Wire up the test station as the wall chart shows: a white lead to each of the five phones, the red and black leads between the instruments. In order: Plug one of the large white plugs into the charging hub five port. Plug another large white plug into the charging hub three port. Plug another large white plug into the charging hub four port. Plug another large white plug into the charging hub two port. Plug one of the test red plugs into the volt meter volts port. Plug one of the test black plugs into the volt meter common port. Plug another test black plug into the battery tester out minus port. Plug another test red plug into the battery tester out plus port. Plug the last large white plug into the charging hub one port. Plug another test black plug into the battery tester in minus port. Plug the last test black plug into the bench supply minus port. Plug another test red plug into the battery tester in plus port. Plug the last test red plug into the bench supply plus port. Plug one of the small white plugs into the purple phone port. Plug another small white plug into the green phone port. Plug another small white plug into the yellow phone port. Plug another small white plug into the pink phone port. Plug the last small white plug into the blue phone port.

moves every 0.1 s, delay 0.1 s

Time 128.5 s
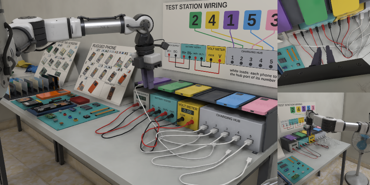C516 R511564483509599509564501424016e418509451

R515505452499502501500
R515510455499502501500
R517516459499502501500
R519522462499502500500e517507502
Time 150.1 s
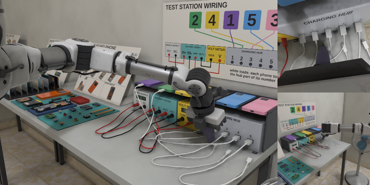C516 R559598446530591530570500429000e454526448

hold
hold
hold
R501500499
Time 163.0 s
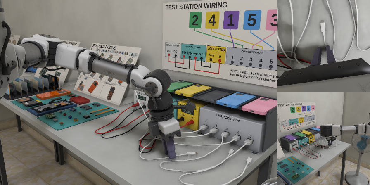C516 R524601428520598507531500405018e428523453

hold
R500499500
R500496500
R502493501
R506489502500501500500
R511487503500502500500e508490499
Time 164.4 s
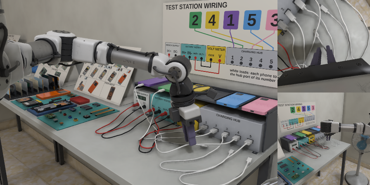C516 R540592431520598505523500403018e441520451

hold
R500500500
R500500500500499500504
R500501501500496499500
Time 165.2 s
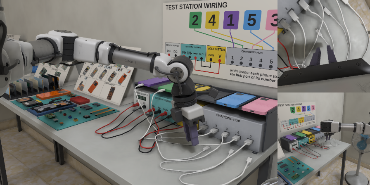C516 R541593432521597508536500407022e443521451

R506507504501484498500e507502499
R505508504501487498500e506502499
R504506504502491498500e504503500
R502503502501495499500e502501500
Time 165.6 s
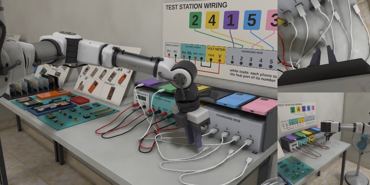C516 R543596433521597514555500417022e446522451

hold
hold
hold
R501500500500500500497
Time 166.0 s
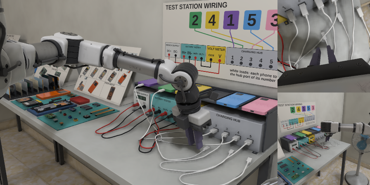C516 R544596434521597515558500418022e446522451

hold
R500500500500500499500
R501501499502498497500
R503503498505495494500
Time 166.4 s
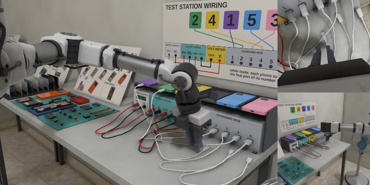C516 R544597434523596516559500419019e446522451

R505504498507493492500
R505504497508492491500
R506505497508493491500
R506506499508495492500
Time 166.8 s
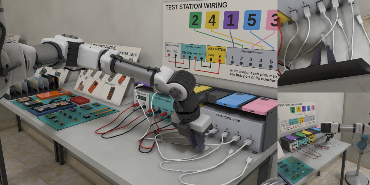C516 R546598432533590530567500426019e446525451

R506506502506497493500
R506505504504499495500e503503499
R507503506503500498500
R508501507
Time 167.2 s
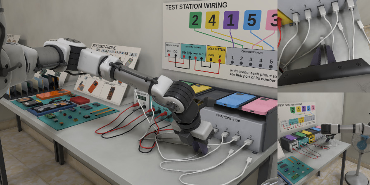C516 R549600434538585537569500428019e448526450

R508501508
R508500508500500499500
R507500507
R506500505
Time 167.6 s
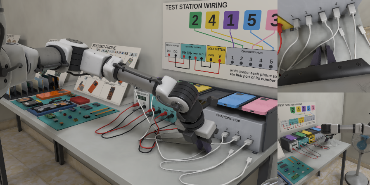C516 R552601437539584537569500428019e449527450

hold
R501500501
hold
hold
R500500500500500500481
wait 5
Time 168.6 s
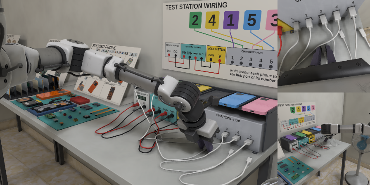C516 R553601438539584537569500427019e450527450

hold
hold
hold
hold
R499500499
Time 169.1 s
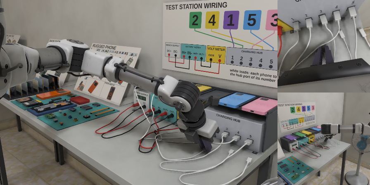C516 R553601438539584537569500427011e450527450

R497500497
R495499495
R493499493e497496501
R491497492
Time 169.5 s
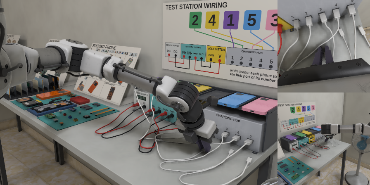C516 R551600436539584537569500427011e448527450

R491495491
R493490493
R494485496
R493478501e493485502
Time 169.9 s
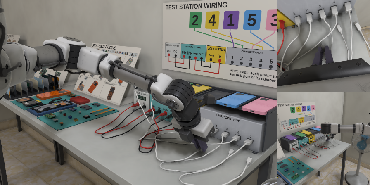C516 R548596433539584537569500428011e446524451

R490473506
R486469514
R483468521e472479503
R483468530e471477501
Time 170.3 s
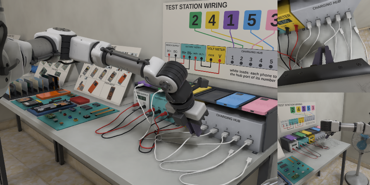C516 R542583439539584537569500428011e437516452

R484471535e471481500
R487476541e471488500
R489480545500501500500e476491499
R491483547e480495499
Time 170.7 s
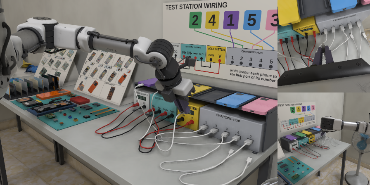C516 R536572456539584537568500427011e425510452

R493486547e486497499
R495492543e492499499
R498497539e496502500
R501501530e501506501
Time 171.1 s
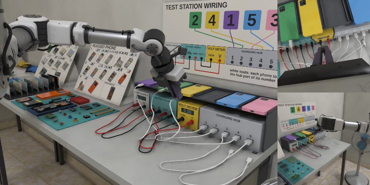C516 R534568475539584536568500427011e421509452

R503502521e504504501
R504502512
R503501506
R502500502
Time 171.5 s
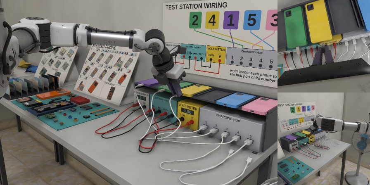C516 R536569482539584537568500427011e423511452

hold
R500500500
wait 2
R500501501
R501501502
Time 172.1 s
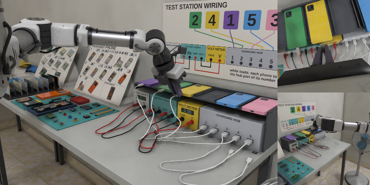C516 R536569482539584537568500427011e423511452

R502501503
R503501503
R503500503
R504500503
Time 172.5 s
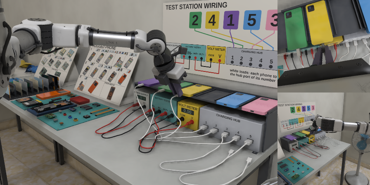C516 R537569483539585537568500427011e424512452

R505500504
R505500505
R505500505501500499500
R504500504
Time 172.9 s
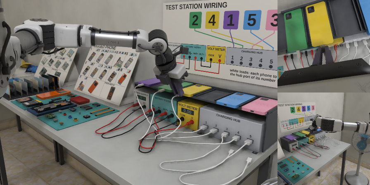C516 R538569484538585536568500427011e426512452

R504500504
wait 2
R503500503
R501500502
R500500500
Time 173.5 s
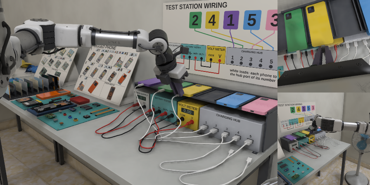C516 R538569484539585536568500427011e426512452

R499500499
hold
hold
hold
R499500500500500500510
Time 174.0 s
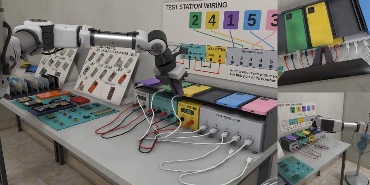C516 R538570484539584537568500427011e425512452

R499500500500500500509
hold
hold
hold
hold
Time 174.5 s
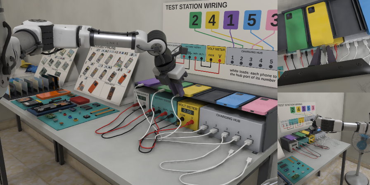C516 R537570484539584537568500427020e424512452

R500499499
R499497498
R498494496
R498491492e499492499
R501490485e499488498
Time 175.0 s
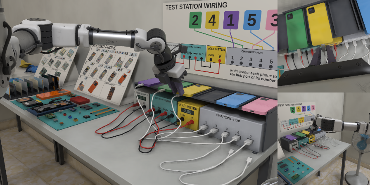C516 R537567482539584537568500427020e424510452

R507491476501499500500
R514494467501498499500
R521497459501498498500
R524500456501498499500e527496499
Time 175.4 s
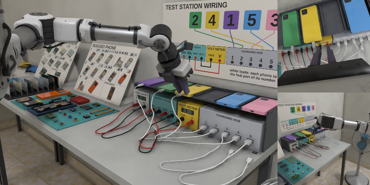C516 R542564468540583539570500429020e429507451

R526502454502499499500e531496498
R526506455502499498500e533500497
R525512457501498498500e534504496
R525519461501498499500e538508494
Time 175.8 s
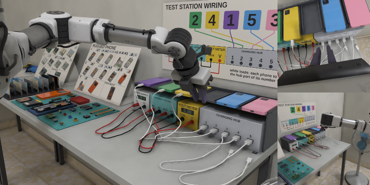C516 R553567448541581542572500430020e443507450

R525526464502498499500e539515493
R523531467502498499500e537518492
R521534469501499498500e534521491
R517534474501499498500e528521491
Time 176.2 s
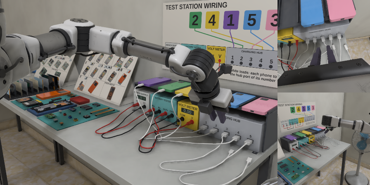C516 R563580433541579545574500432020e459515446

R512532482e522520492
R508525490e513515495
R503517496
R500511498500500500500
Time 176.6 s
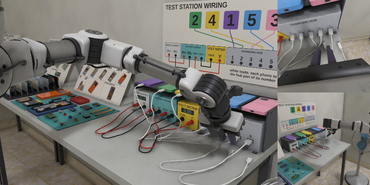C516 R567591428542579546574500433020e466521444

hold
hold
R500500500
hold
R501503501
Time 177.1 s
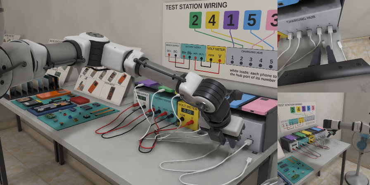C516 R567592428542579546574500433020e466522444

R502507502501501499500
R504511504
R506512506
R507512507501500500500
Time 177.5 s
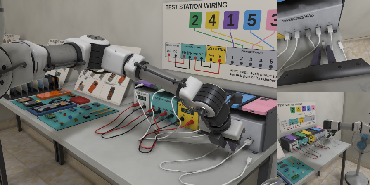C516 R568596429543578546574500432020e467525443

R507511507e506504497
R506508506
R504505505
R503503503
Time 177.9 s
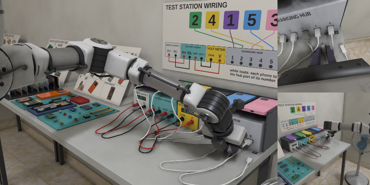C516 R571600432542577547574501432020e468527442

hold
hold
hold
R500500501500500500480
hold
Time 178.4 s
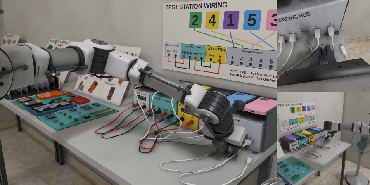C516 R571601432542577547574501432020e469527442

hold
hold
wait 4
R499498498
R497495496
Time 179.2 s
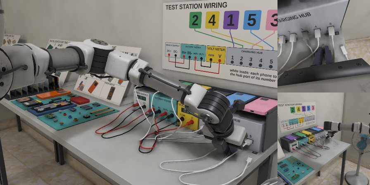C516 R571600432543577547574501432011e469527442

R495490494
R493486492
R492480490e495486503
R493474489500501500500
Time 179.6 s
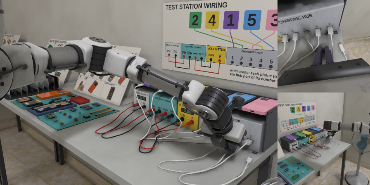C516 R569595429543577547573501432011e467523443

R498467490500502500500
R503463493500503500500e498479500
R511461498500503500500e501475498
R517462502500503500500
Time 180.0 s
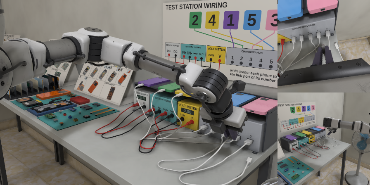C516 R569580426545577546571500430011e466514443

R521470508500503500500
R523480512
R521490513500501500500
R516497512500501500500e507499496
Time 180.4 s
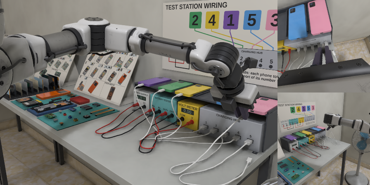C516 R578569430546577544569501427011e470511441

R510499509
R505500505
R502500502
hold
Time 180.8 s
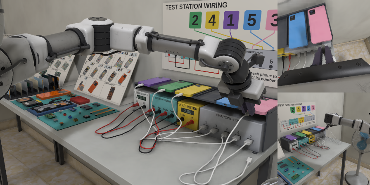C516 R582569433546577544568501427011e471511440

hold
R500500501
R501501502
R501501503
R502501503
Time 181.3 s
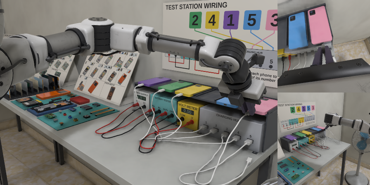C516 R582569433546577544568501427011e471512440

R503500504
R503500504
R503500504500500499500
R504500504
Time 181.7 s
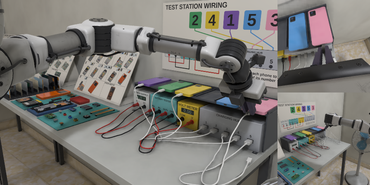C516 R583569435546578543568501427011e472512440

R505500505
R505500505
R505500505
R504500504
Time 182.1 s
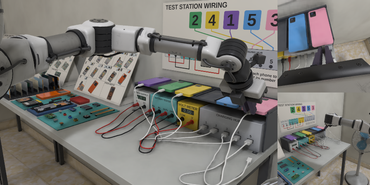C516 R584569436546578543568500427011e472513440

hold
hold
R503500503
R502500502
R500500501
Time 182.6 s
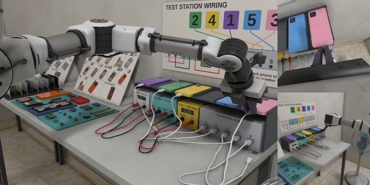C516 R584569436546578543568500427011e472513440

R499500500
hold
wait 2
R500500499500500500514
hold
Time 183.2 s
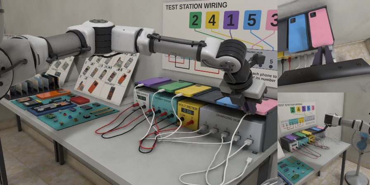C516 R584569436547577544568500427011e472513440

hold
hold
hold
hold
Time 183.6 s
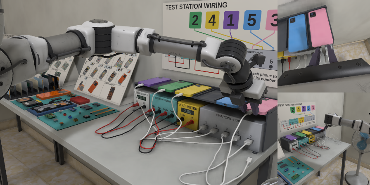C516 R584569435547577544568500427025e472513440

R499498500
R498497499
R497495496500499500500e498493500
R495492493
R495491488500496500500
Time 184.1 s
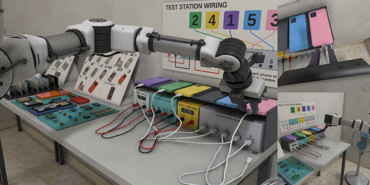C516 R583567434547577544569500427025e471511440

R496492484500492500500
R498495477500489500500
R500499473500486500500
R501506472501483500500e530500479
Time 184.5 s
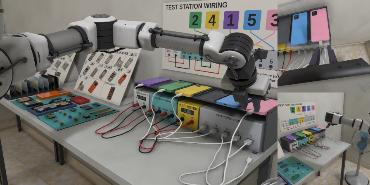C516 R581564426541577550578500437025e478509436

R500513473501483500500e530504478
R497521475501483500500e527510479
R493530477501484500500e522516482
R493534482501487499500e517520486
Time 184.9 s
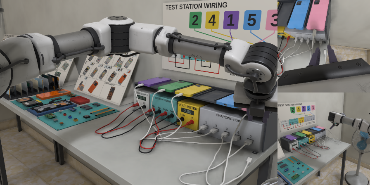C516 R580572415527576559591500459025e490513426

R494536490501490500500e513522489
R496534497500493500500e508519493
R499529503500496500500
R500521507
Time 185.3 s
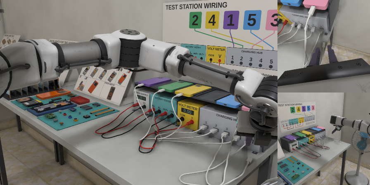C516 R578587411519575563596500472025e494522423

R500514506
R501507504
hold
hold
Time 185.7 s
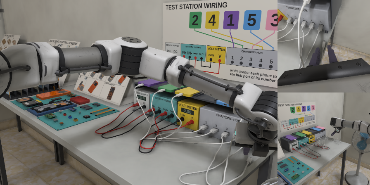C516 R578592413518575563596500472025e493524423

hold
R501504504500499500500
R502509509500498500500
R502512511500498500500
